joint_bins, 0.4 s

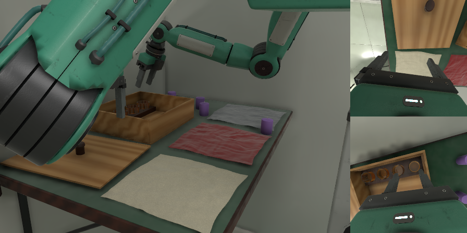R joints 22 17 -21 92 17 -85 20, 652 -227 132, 39 3 -92, 4 -100 -1, 56. L joints 17 41 -42 123 43 -103 53, 407 217 151, 0 0 -100, 0 -100 0, 110. Torso joints 786. Base. Camera -95 666 371, 53 -79 -31, -83 -56 1

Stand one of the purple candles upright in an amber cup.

134 142 146 112 143 119 123 130 128 128 128 128 128 128 128 255 128 128 128 128
